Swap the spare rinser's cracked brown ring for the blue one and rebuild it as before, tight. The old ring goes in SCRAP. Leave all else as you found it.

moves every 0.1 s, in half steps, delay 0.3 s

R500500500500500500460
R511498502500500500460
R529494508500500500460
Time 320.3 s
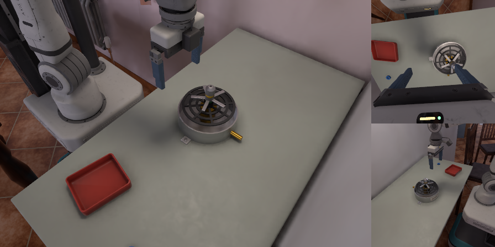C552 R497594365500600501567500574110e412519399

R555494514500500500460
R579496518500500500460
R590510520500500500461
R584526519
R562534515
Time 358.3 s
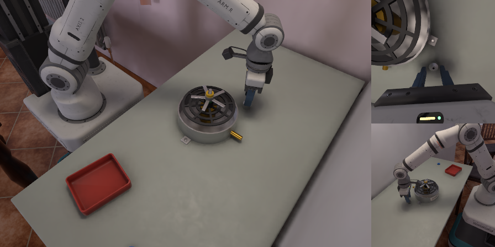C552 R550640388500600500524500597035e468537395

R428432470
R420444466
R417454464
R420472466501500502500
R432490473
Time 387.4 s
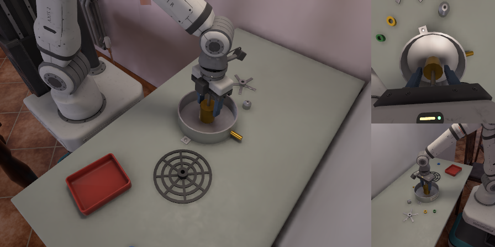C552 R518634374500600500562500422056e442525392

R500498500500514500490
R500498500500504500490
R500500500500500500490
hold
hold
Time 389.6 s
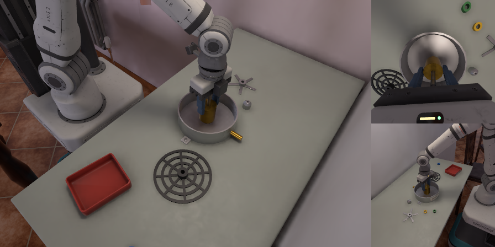C552 R517634374500600500568500573048e441524392

R503498501498392501500
R503498501498392501500
R503498501499390498500
R503498501499390498500
R503498501499392498500
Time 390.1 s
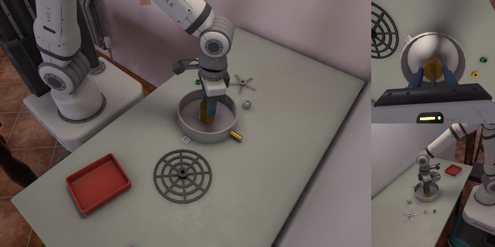C552 R517634374500600501474499596048e442524392

R501498502500392500500
R501498502500392500500
R501498502500392500500
R501498502500392500500
R501498502500392500500
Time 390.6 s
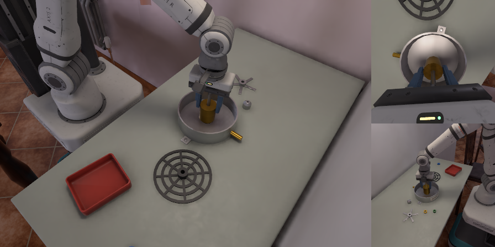C552 R518634374500600500404500528048e442524392

R501498502500390500500
R501498502500396500510
R501498502500430500509
R501498502500464500500
hold
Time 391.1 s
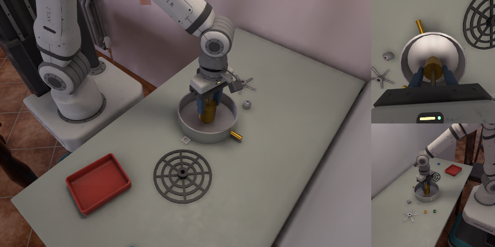C552 R518634374500600500426500432048e442524392

hold
R499500498500500500500
hold
hold
hold
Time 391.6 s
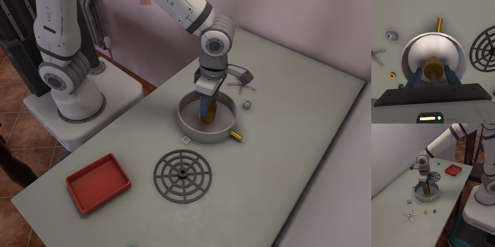C552 R518634374500600500454500411057e442524392

R500500500500546500500
R500500500500590500500
R500500500500606500500
R498500501500608500500
R498500501500610500500
R500500500500608500500
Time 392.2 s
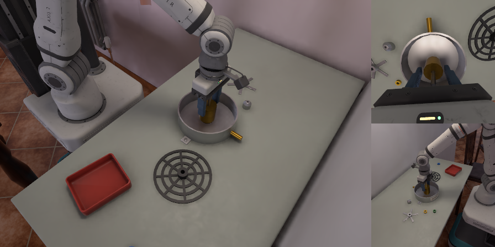C552 R518634374500600500428500431057e442524392

R500500500500608500500
R500500500500608500500
R500498500500608500500
R500498500500608500500
R500500500499608498500
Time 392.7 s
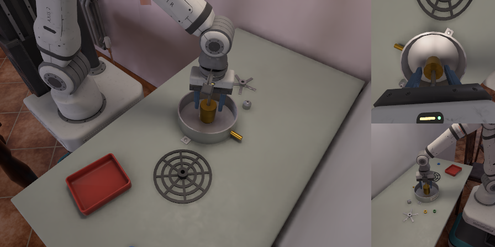C552 R518634374500600500403500526057e442524392

R500500500499608498500
R500500500500608500500
R500500500500608500500
R500500500502608499500
R500500500502610499500
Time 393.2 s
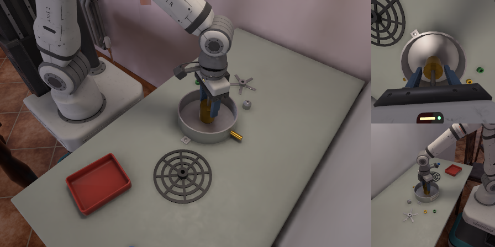C552 R518634374500600500471500596057e441524392

R500500500500610500500
R500500500500608500500
R500498500500608500500
R500498500500608500500
R500500500499608498500
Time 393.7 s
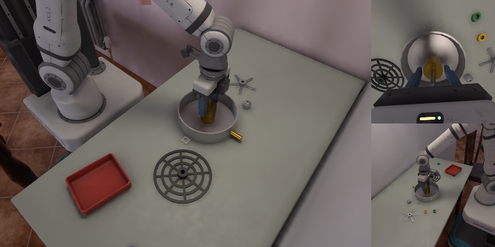C552 R518634374500600500567500574057e442524392

R498500501499608498500
R498500501502608499500
R500500500502608499500
R500500500500608500500
R500500500500608500500
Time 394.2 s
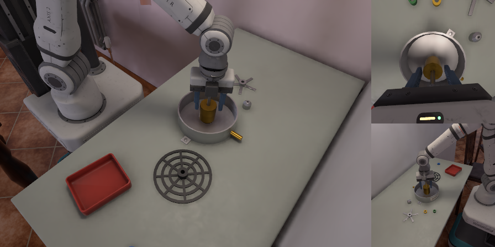C552 R518634374500600500598500482057e441524392

R500500500500608500500
R500500500499602498460
R500500500499570498460
R500498500500536500460
R500498500500514500460
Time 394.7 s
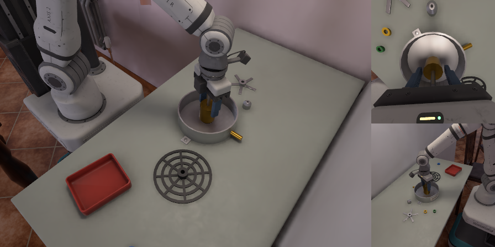C552 R518634374500600500536500407057e442524392

R500498500500504500490
R500498500500500500490
R500498500500500500490
hold
hold
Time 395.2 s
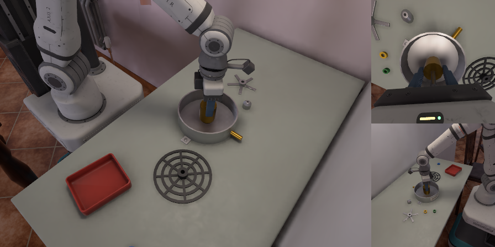C552 R518634374500600500501500400048e442524392

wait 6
R500496500500454500500
R500496500500408500500
R500496500500392500500
R500496500500392500500
R500496500500392500500
R500496500498392501500
R502496499498392501500
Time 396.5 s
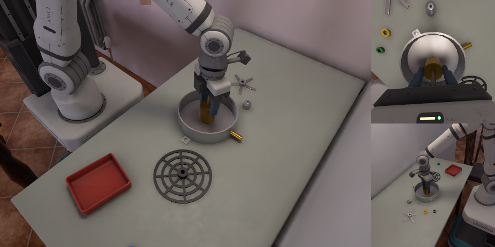C552 R518634374500600500552500415048e441524392

R502496499500392500500
R502496499500392500500
R502496499498392501500
R502496499498392501500
R502496499500390500500
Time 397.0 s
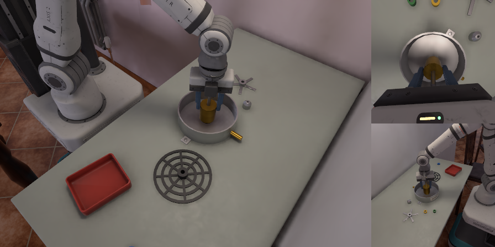C552 R518634374500600500600500500048e441524392

R502496499501390502500
R503496501498392501500
R503496501498392501500
R503496501500392500500
R503496501500392500500
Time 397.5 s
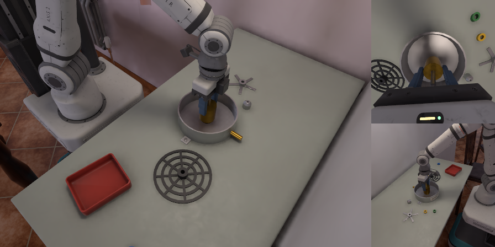C552 R518634374500600501552499586047e441524392

R503496501500392500500
R501496502500392500500
R501496502500392500500
R501496502500392500500
R501496502500390500500
